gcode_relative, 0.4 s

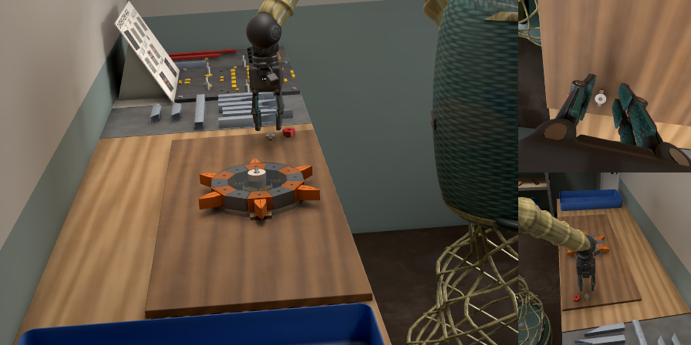R 582 -243 74, 1 1 -100, 100 -2 1, 40. Camera 440 1735 704, 8 -93 -36, -100 -6 -6

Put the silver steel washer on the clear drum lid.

G91 G1 X-0.9 Y-26.4 Z-11.9 A-0.1 B0.1 C6.3 S39.9
